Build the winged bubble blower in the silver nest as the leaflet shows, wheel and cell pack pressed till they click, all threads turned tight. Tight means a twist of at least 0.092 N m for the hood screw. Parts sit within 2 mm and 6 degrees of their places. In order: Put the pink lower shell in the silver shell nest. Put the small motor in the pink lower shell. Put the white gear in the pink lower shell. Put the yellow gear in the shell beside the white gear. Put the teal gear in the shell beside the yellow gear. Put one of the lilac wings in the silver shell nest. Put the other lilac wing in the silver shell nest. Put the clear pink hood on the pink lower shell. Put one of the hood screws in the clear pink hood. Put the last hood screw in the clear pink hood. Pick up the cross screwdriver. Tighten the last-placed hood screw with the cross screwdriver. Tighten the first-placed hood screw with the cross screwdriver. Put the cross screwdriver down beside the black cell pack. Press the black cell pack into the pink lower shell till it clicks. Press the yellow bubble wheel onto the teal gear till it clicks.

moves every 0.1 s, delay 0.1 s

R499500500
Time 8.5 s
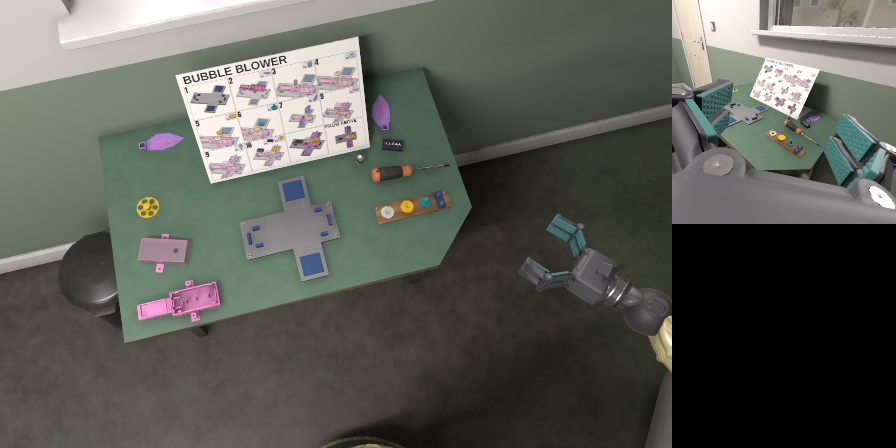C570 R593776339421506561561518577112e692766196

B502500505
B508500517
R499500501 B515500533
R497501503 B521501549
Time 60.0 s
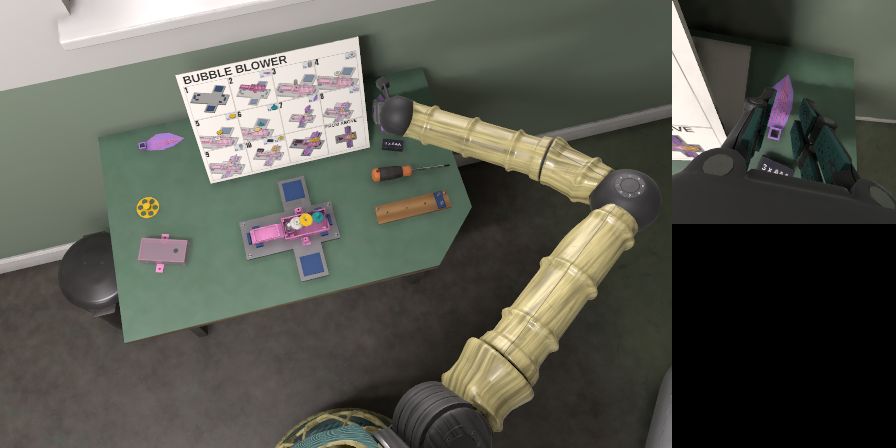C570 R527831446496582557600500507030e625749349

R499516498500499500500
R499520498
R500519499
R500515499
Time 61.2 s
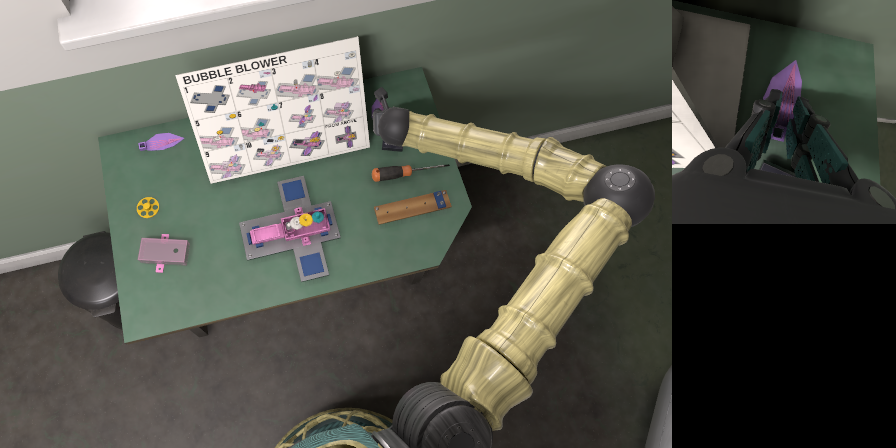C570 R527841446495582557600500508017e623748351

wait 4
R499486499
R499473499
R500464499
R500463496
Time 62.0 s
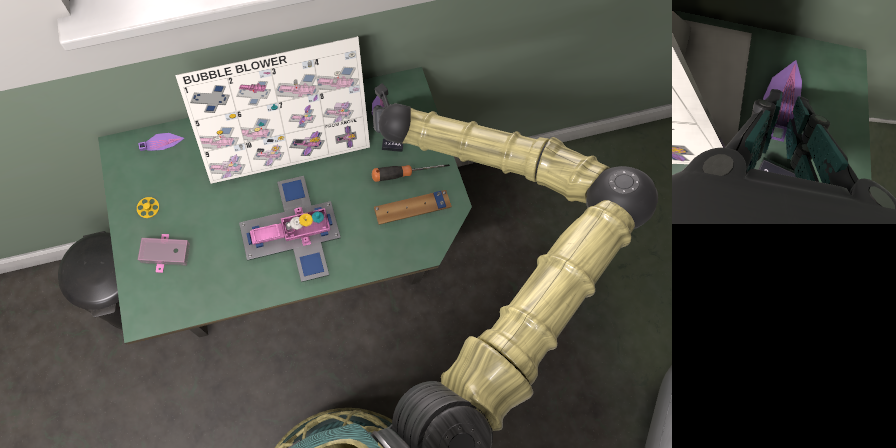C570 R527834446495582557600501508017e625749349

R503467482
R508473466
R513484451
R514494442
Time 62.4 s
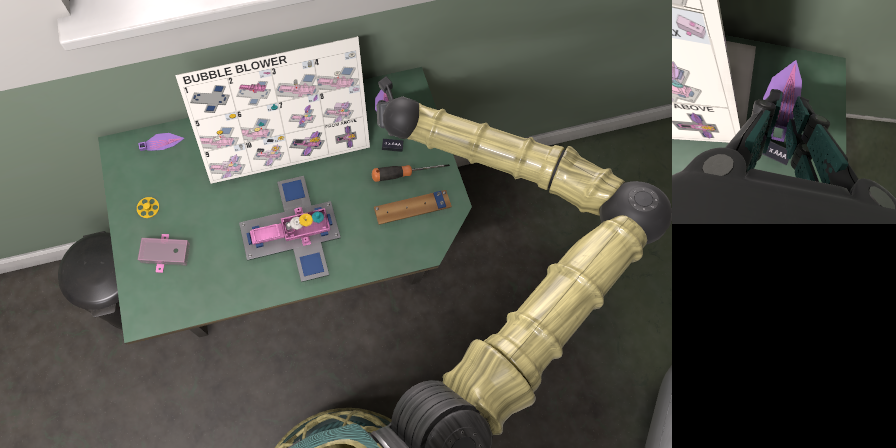C570 R530821436495582557600500509017e636757338

R511499438e529535462
R506499436499499500500e523529465
R493498437e514516478
R478496441500498500500
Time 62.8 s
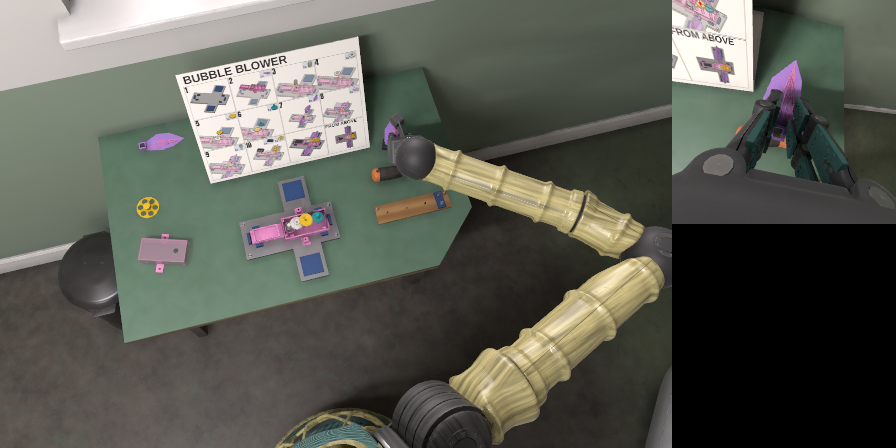C570 R534820409494582557600501510017e646769324

R460495452500496499500
R448494463499496499500
R443495474499496500500
R443498481499495500500
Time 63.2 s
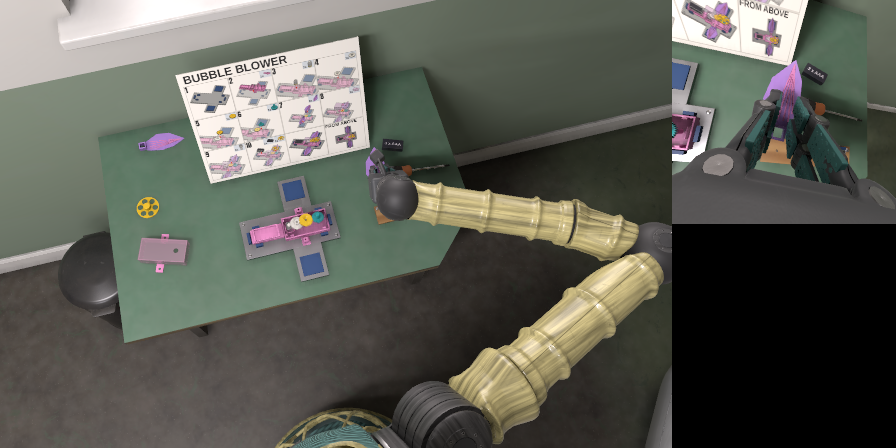C570 R516817390492582557599500514017e636757338

R445500487499495500500
R445503492499496500500
R444506496499496501500
R443510499500496501500e438471538
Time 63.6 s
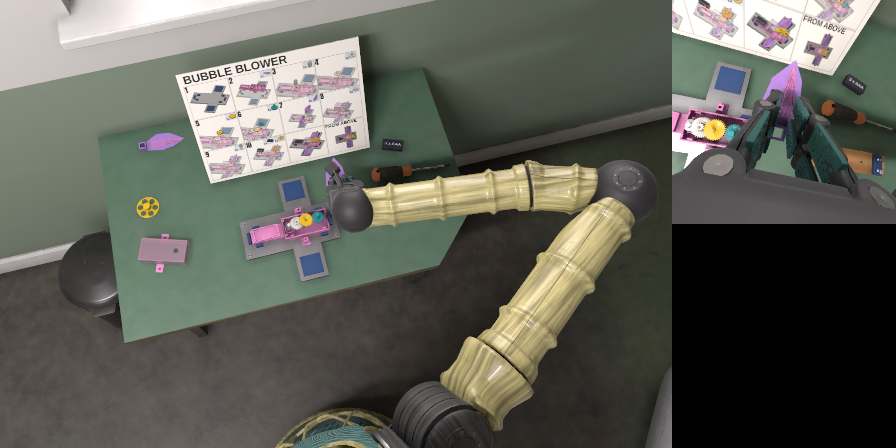C570 R493818386489582556598499520017e612738358

R449515501500496501500
R462522501500497500500
R476527500
R490526499500499501500
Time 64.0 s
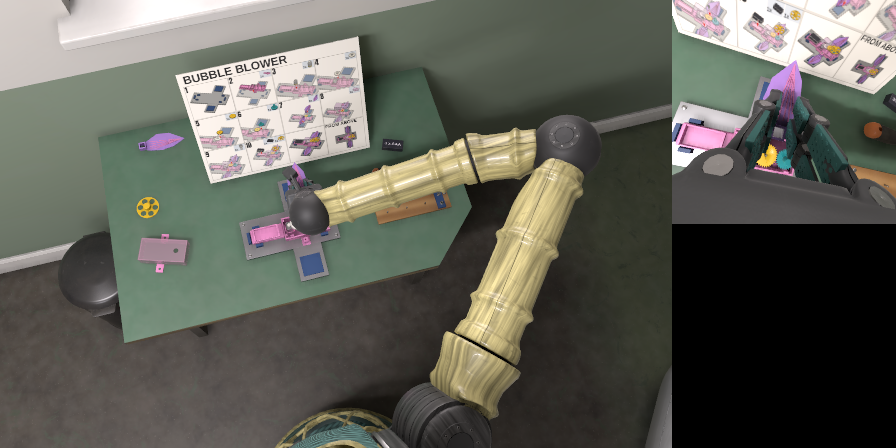C570 R473826386487582555597499524017e590733370

R498520499
R501510500
hold
hold
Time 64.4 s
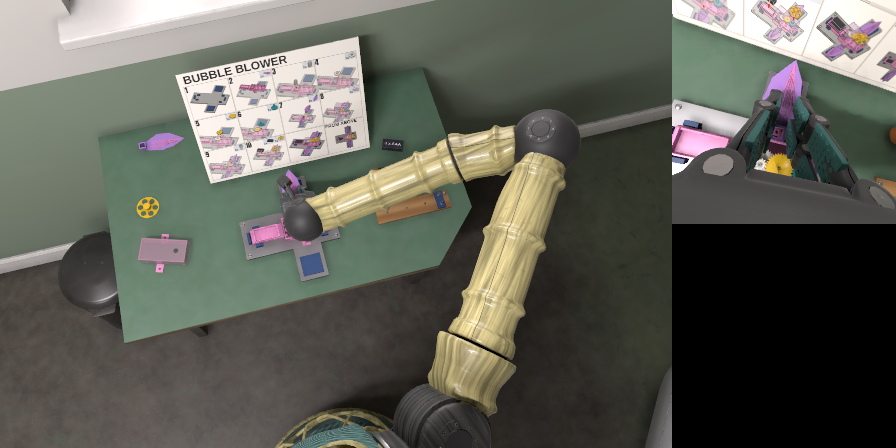C570 R472833386486582555597500525017e588735371

hold
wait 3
R501500499
hold
hold
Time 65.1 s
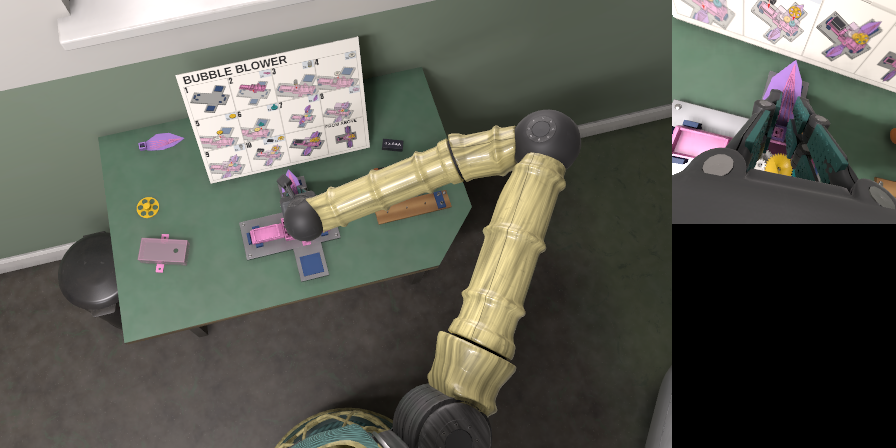C570 R472833386486582555597500525017e588735371

hold
R499500500
R499502500
R499505501
R499506500
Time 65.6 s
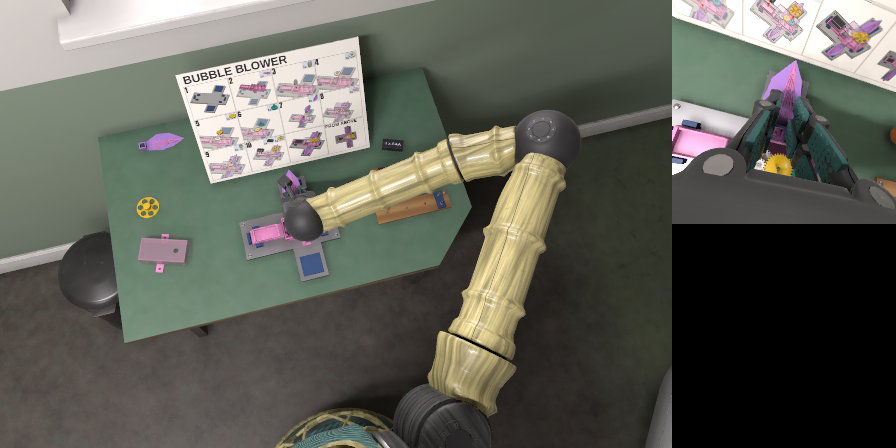C570 R472834386486582555597500525017e588735371

R499505500
R500504500
R500505499
R500507499
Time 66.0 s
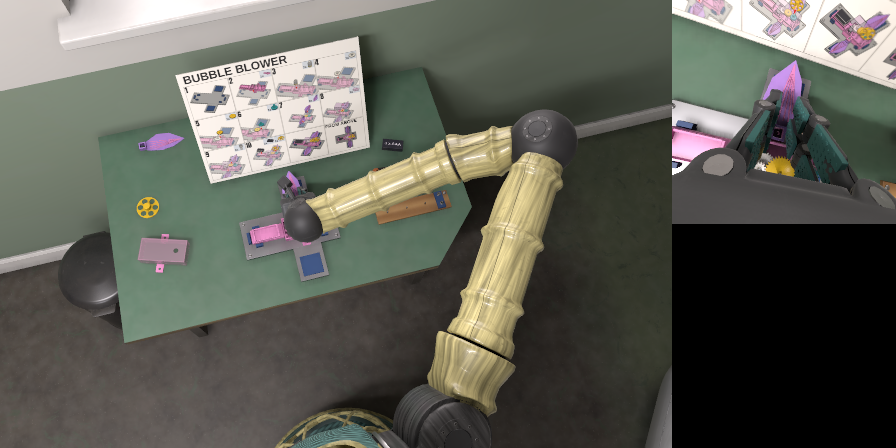C570 R472835387486582555597500525017e587736372

R500500500
hold
hold
hold
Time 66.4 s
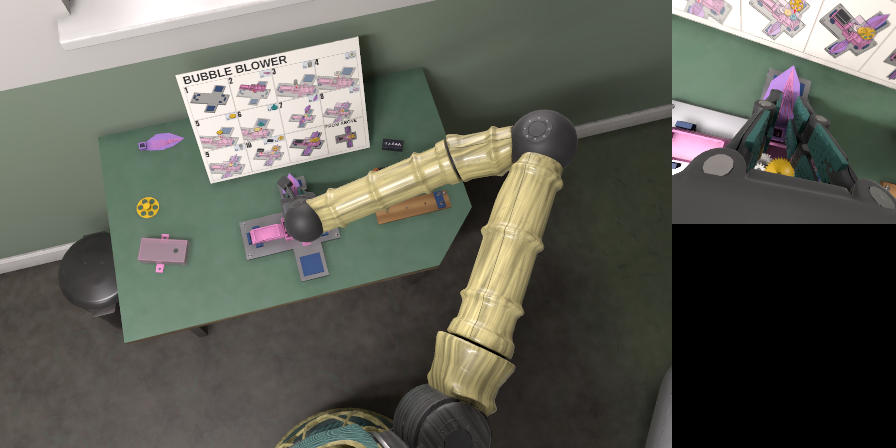C570 R472836387486582555597500525017e587736372

R499499499
hold
R500499499
R500500498499499499500
hold
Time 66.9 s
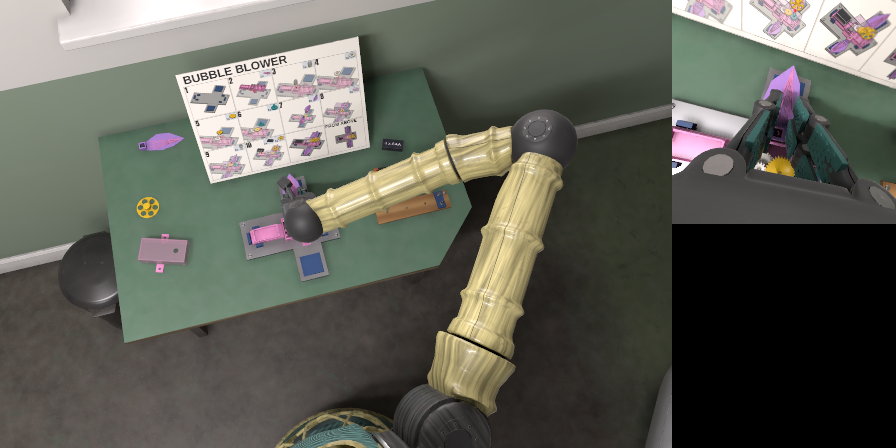C570 R472836386486583555597500525017e587735372

R500503499
R500505499
R500506499
R500506499499499500500
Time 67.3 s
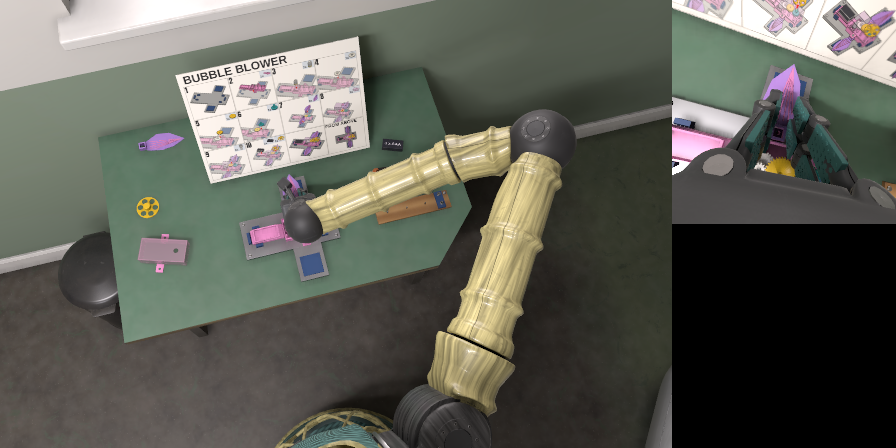C570 R472837386486582555597500525017e586736372

R500505499
hold
R500501500
hold
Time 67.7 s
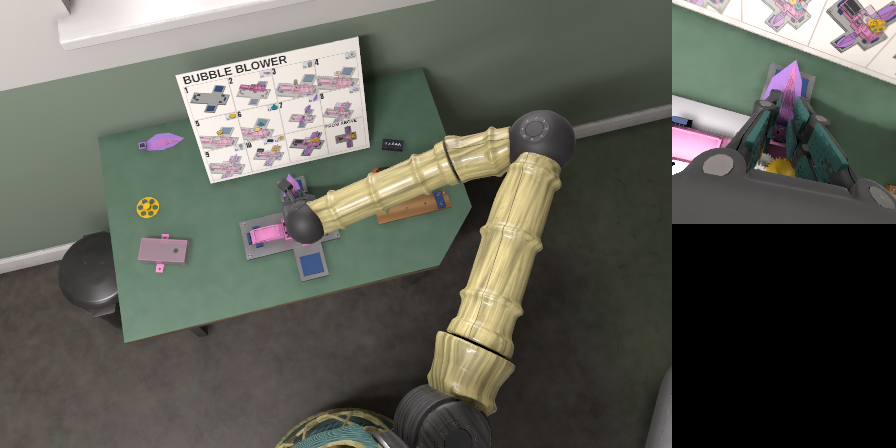C570 R472838386485583554596500526017e587736372

hold
R500500500500500500510
hold
hold
hold
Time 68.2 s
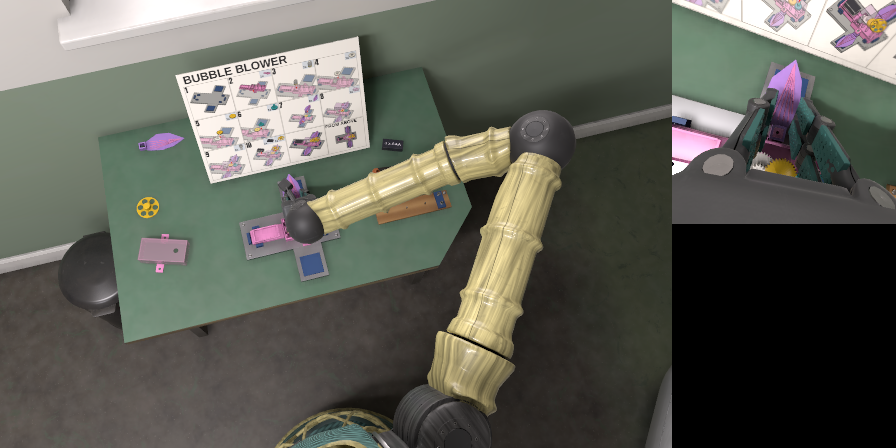C570 R472839386485583554596500526027e587737372

hold
hold
R499487499
R499473499
R496465500499498499500
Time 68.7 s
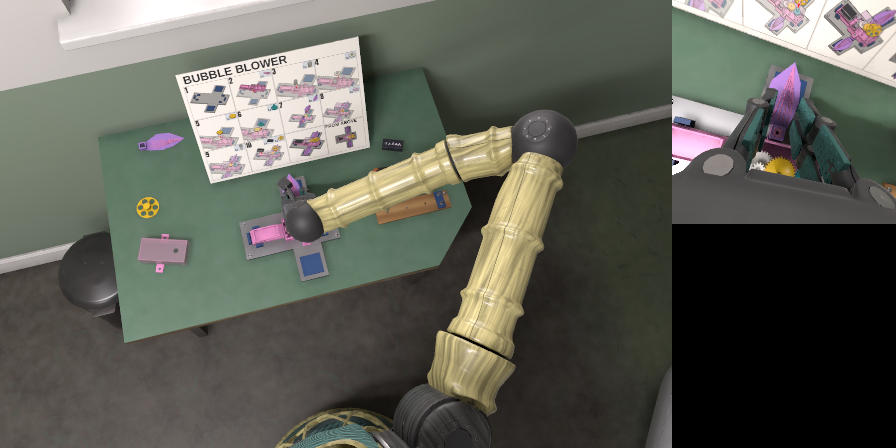C570 R472833386485583554596500526027e588734371

R491463500498495499503
R476466502495486498500
R463472503492478496500
R454479504490473494500e475479505
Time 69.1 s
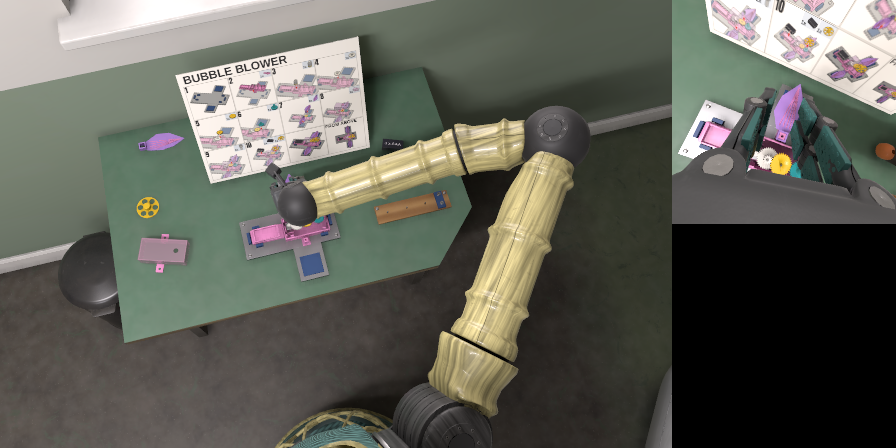C570 R463819387478587544589499545030e587726370

R450485505490471494500e466482508
R447490510491470493500e456483510
R444493515492470492500e446488512
R441497520493472492500e439496513
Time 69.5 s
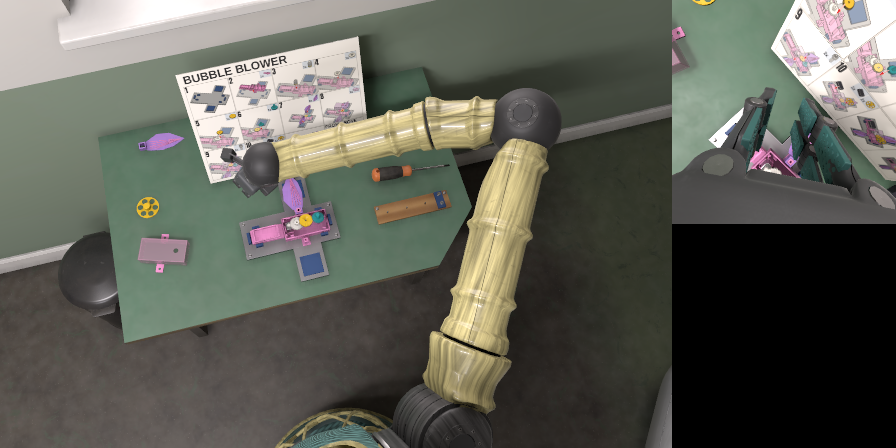C570 R441814391474594521562500579030e568719374

R442500524494474492500e435502512
R444504528496475492500e432511511
R444507530497477492500
R446510532498480493500
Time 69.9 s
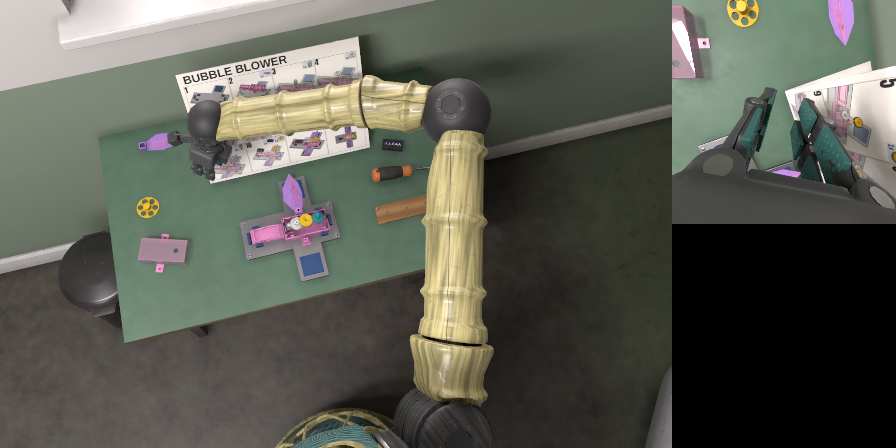C570 R416815403482598504528501596030e539722379

R447511533499481494500
R448511534500481493500
R449512534501482493500
R451512531502484494500
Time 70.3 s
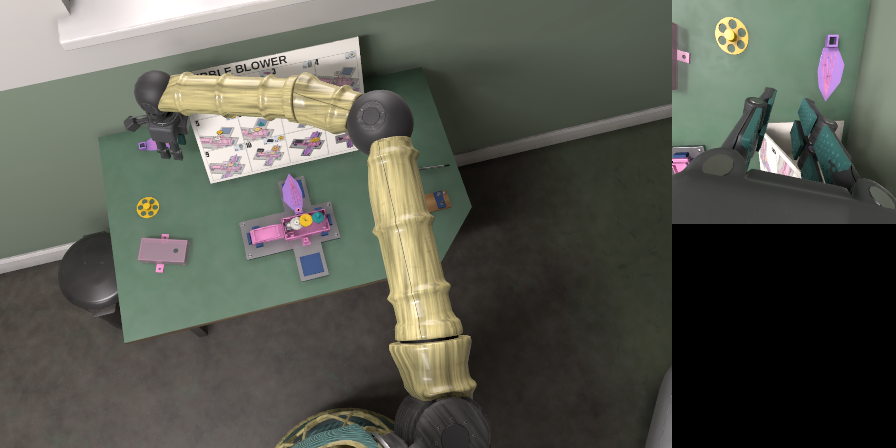C570 R393820418491600497500503600030e507733377

R456512529502486495500
R462515526502487495500
R468522522503489495500
R477526516503492497500
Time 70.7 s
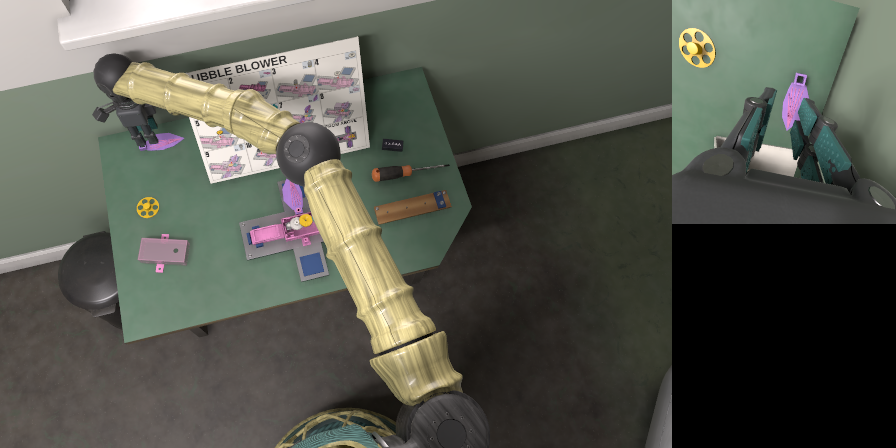C570 R376827429499600496481503598030e477747368

R489525508
R498518503502499499500
hold
hold
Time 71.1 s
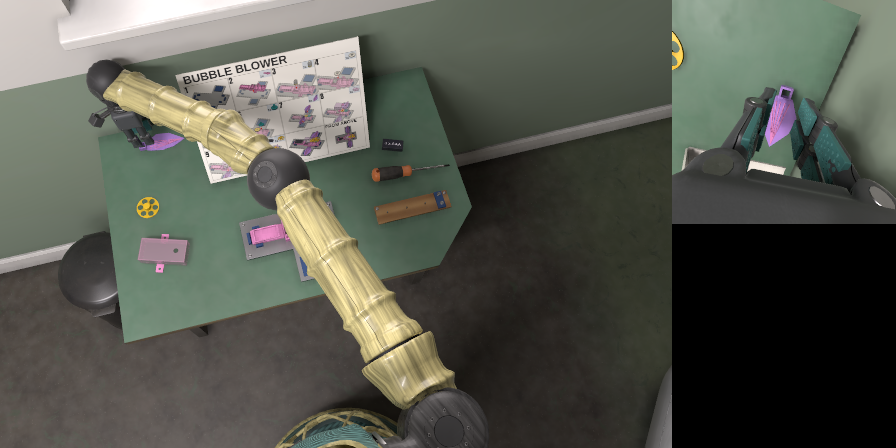C570 R373834431500600498477502597030e469755363

R500500500
hold
R501505500
R502512499501500500500
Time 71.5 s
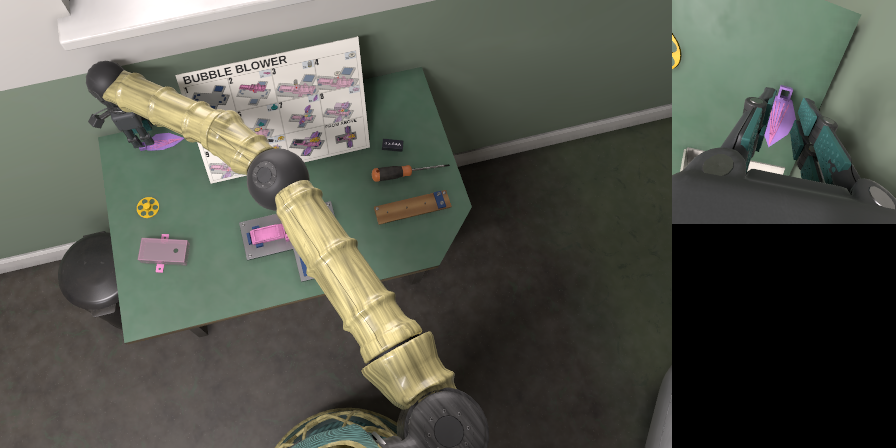C570 R373835431500600498477502597030e469755364

R502517498501499501500
R501518499
R501515500
R500511500
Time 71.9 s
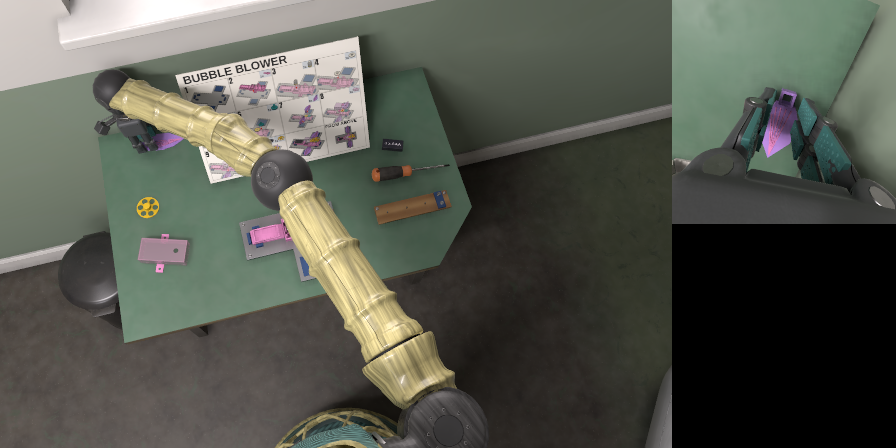C570 R374842431500600499476501597030e471758364

R500507499
hold
hold
R500499500500500500479
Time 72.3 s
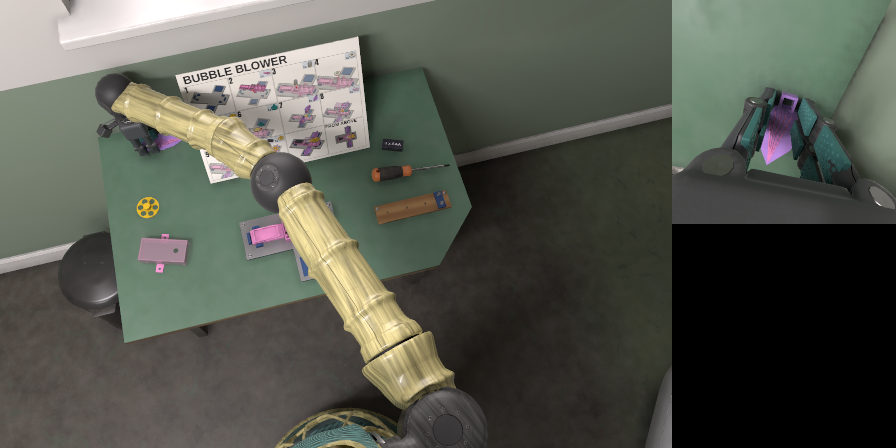C570 R374844430500600499476501597030e470760364

hold
hold
hold
hold
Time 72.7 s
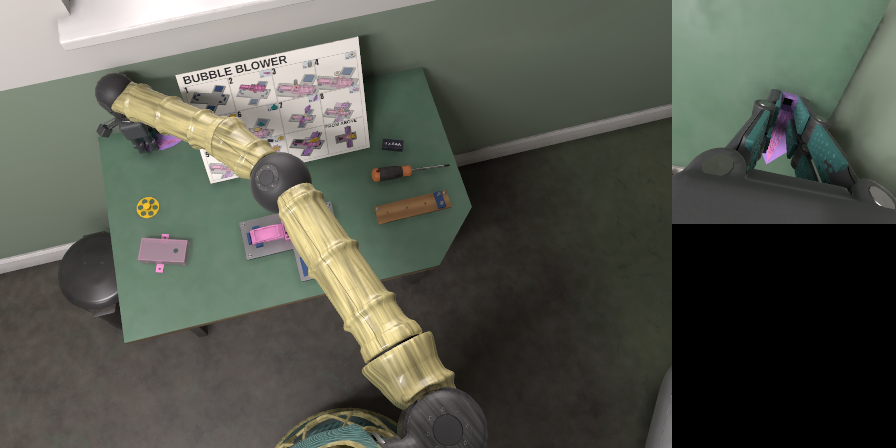C570 R374844430500600499476501597017e470760364

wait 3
R500487500
R500473500
R500463499
R501462495
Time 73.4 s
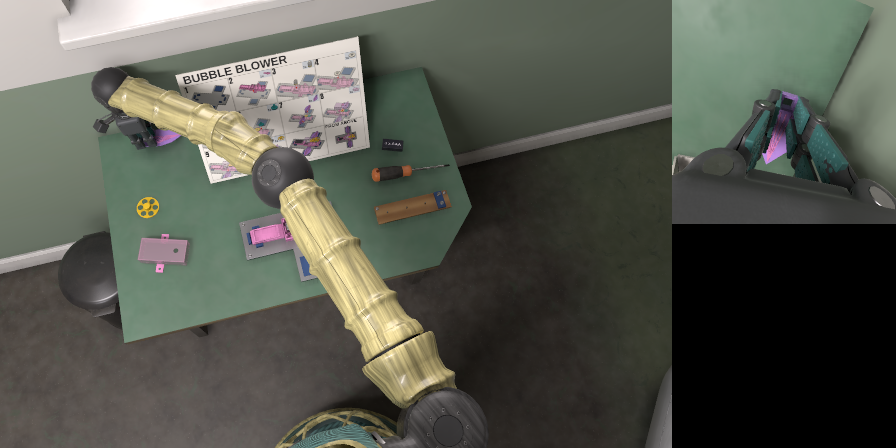C570 R374835430499600499476500597017e472754365

R504468481
R509475466
R513484450
R515493441
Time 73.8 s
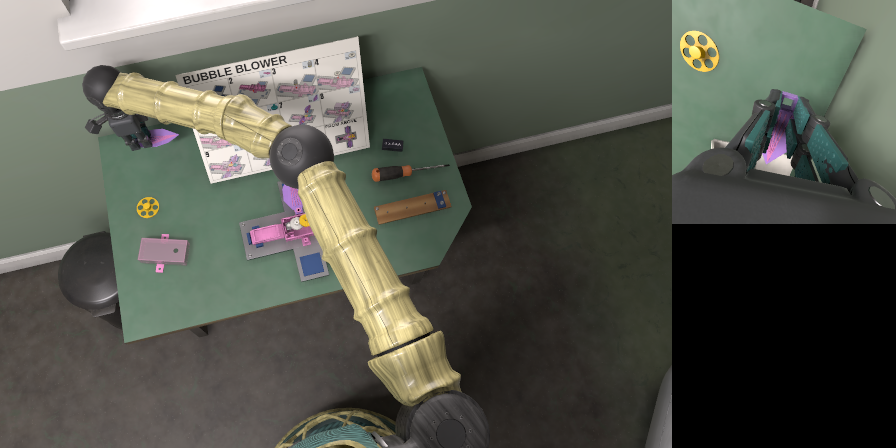C570 R377824417499600500476499597017e485739371

R518499437499501499500
R522500438498503499500
R530498442498508500500e533474506
R539497448498514500500
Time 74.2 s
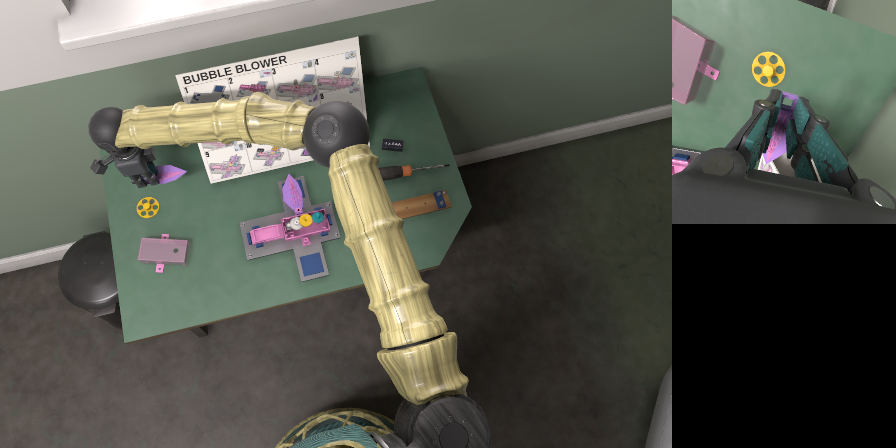C570 R387823391500600501482499598017e500728374

R549495459498520500500
R557495468499525499500
R562494477499528499500
R564495482498530500500
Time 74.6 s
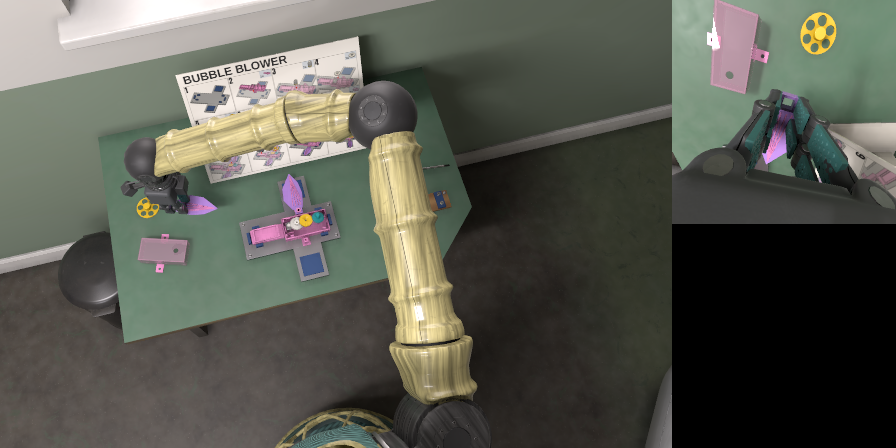C570 R411821376500600501516499599017e522717376

R564496484498531500500
R564498485499532499500
R564500485499532499500
R564502484499531499500
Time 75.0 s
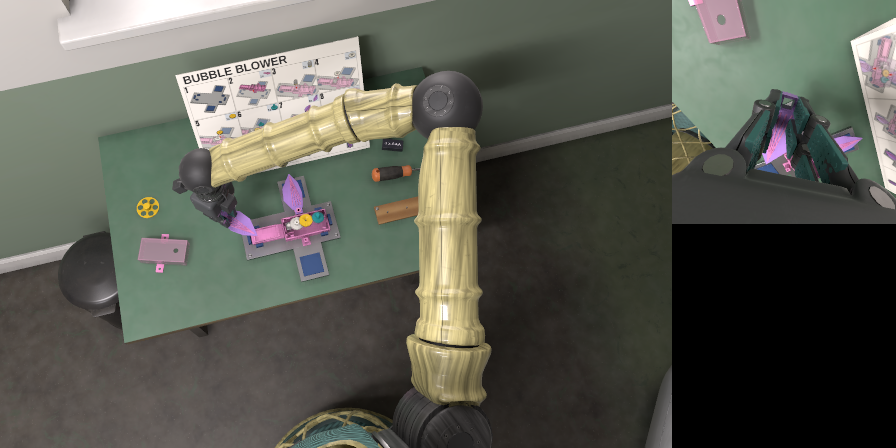C570 R438820369499600500559500581017e547711375

R565504484499531499500e560501492
R565506485500531499500e562507491
R561509486500530499500e559509489
R556512487499528499500
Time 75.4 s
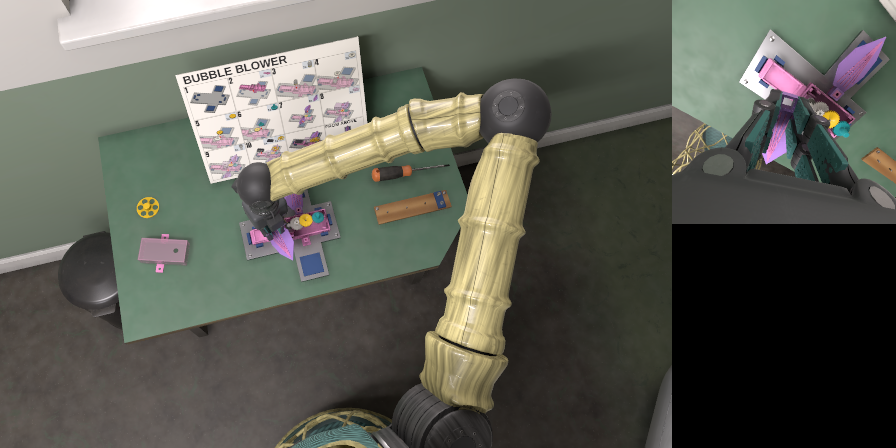C570 R465822363499600500588501547017e574713370

R543520489499521499500
R529526493500514499500
R514528497500508499500
R504523499
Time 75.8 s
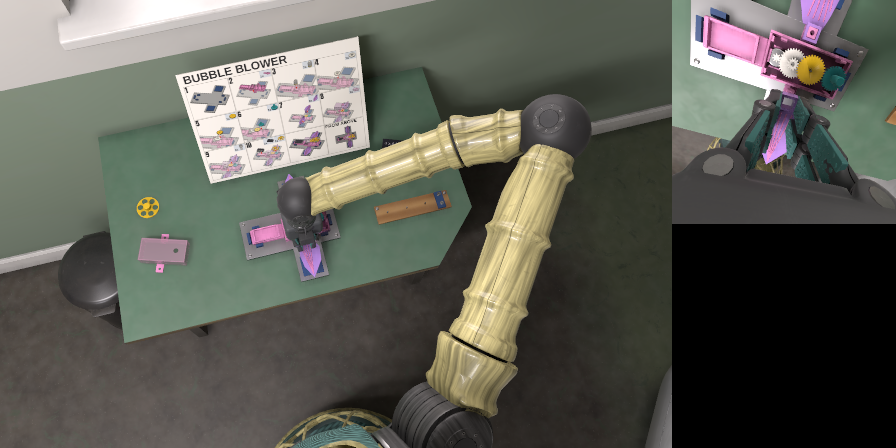C570 R479832359500600500597500525017e585719368

R501513500
R500504500
hold
hold
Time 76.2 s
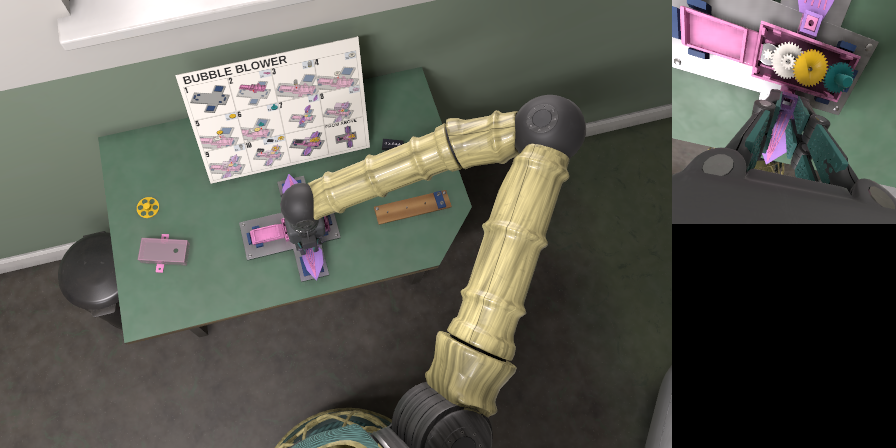C570 R479835359500600500597500525017e584720369

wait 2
R500501500
R499503500
R499505500499499499500
R499505500
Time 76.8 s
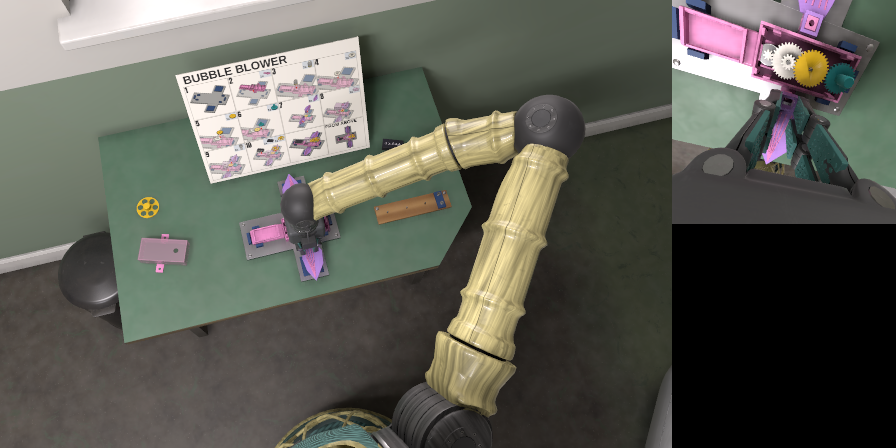C570 R479836359500600500597500525017e583720370

R499505500
R500505499
R500500500
hold
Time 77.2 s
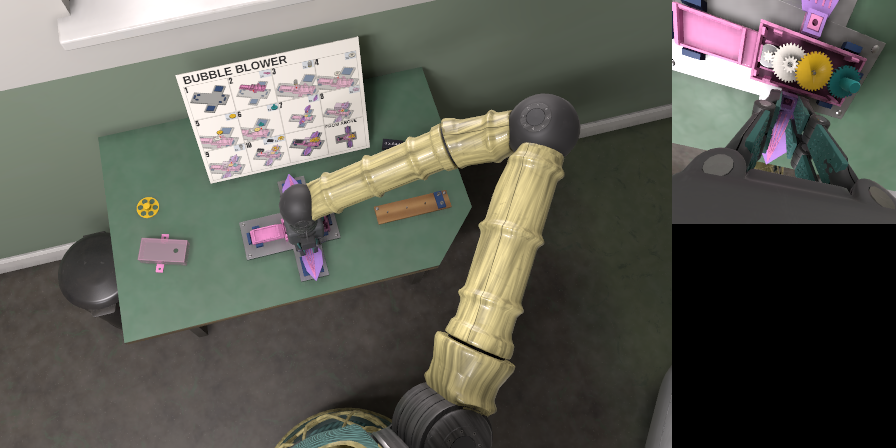C570 R479838360501600499597499526017e582720370

hold
R500500499
hold
hold
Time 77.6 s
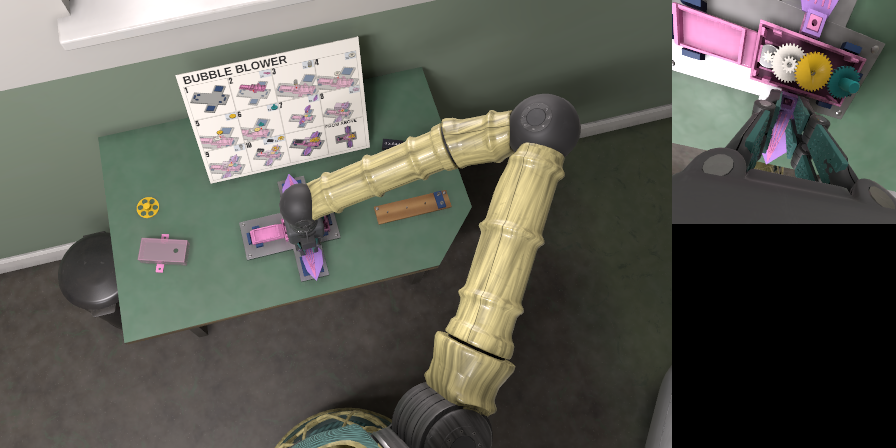C570 R479838360501600499597499526017e582720370

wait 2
R499502499
R499504499501501500500
R499506499
R500508499
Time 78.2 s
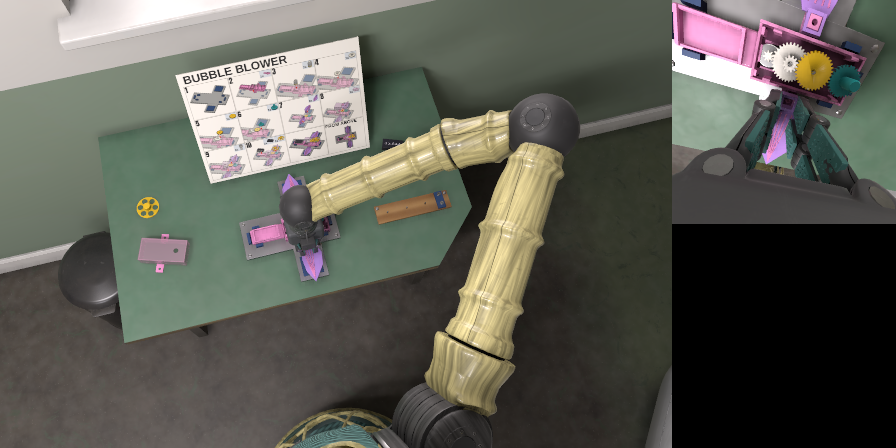C570 R479838359501600501597499525017e582720370

R500500500
hold
hold
hold
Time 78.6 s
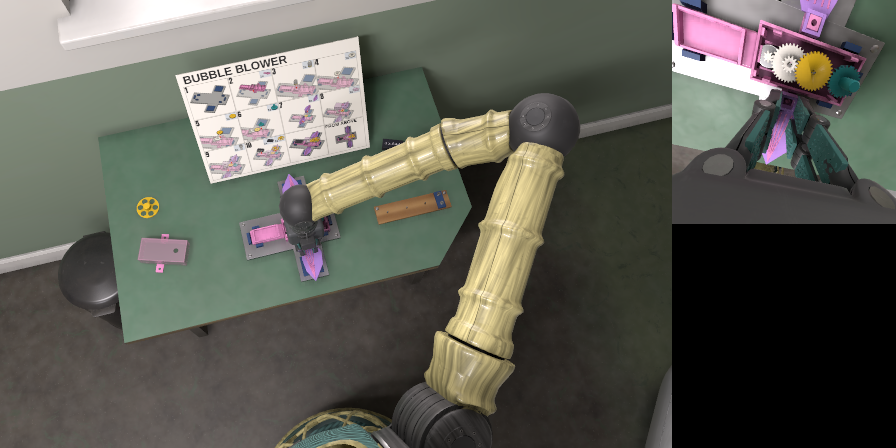C570 R479838360501600500597499525017e582720370

hold
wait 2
R500500499500499501500
hold
R500501500499500500500
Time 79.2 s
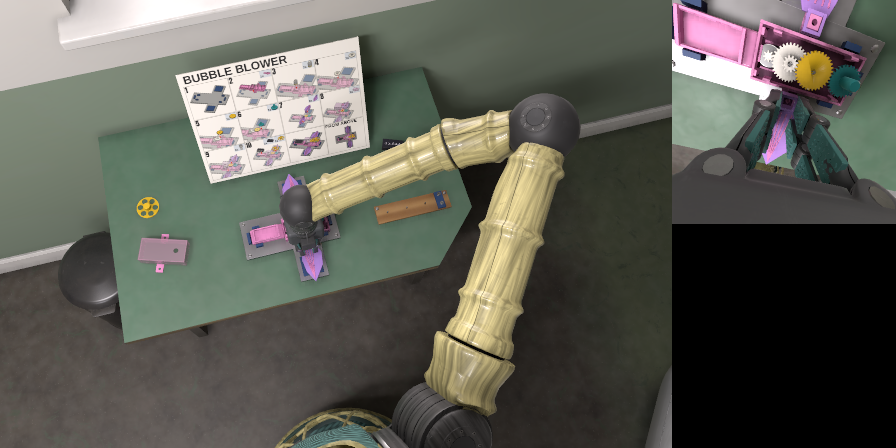C570 R479838359500600500597500526017e583720370

R500502500
R499503500
R499504499
R500505499
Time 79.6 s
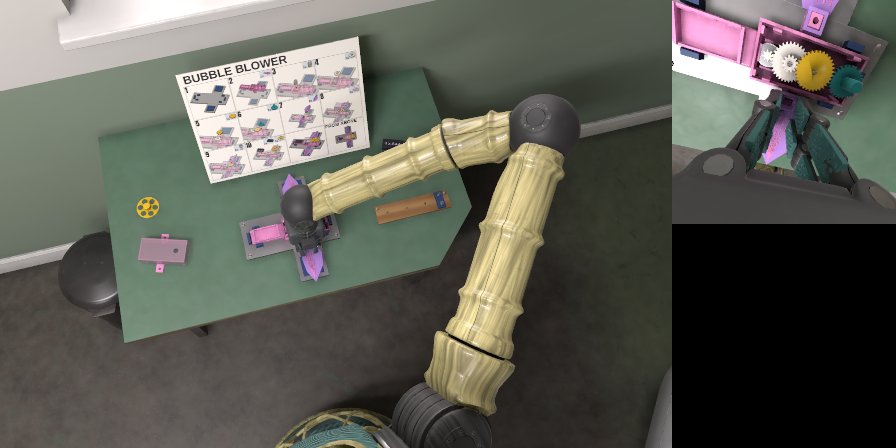C570 R479839359500600499597500525017e582721370

R500506499
R500505499
R500503499
hold
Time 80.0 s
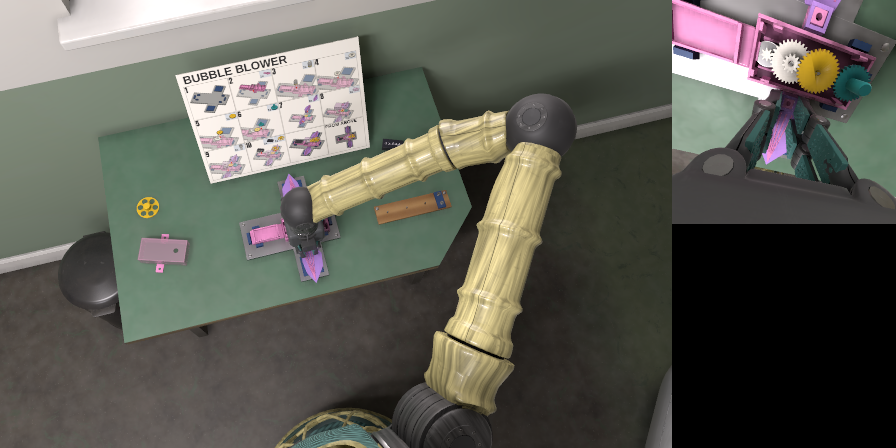C570 R479841359500600499597500525017e581721371

hold
R500501500500500500510
hold
hold
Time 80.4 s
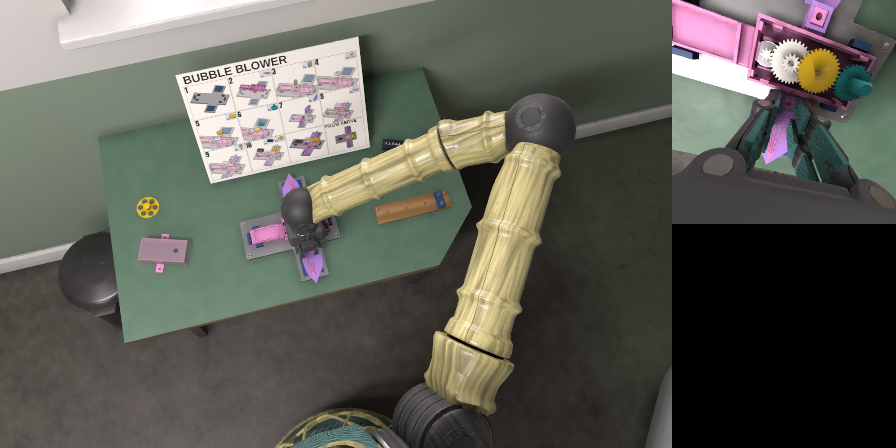C570 R479841359500600499597500525027e581722371

hold
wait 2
R500488499
R499476500
R497468499501499500500
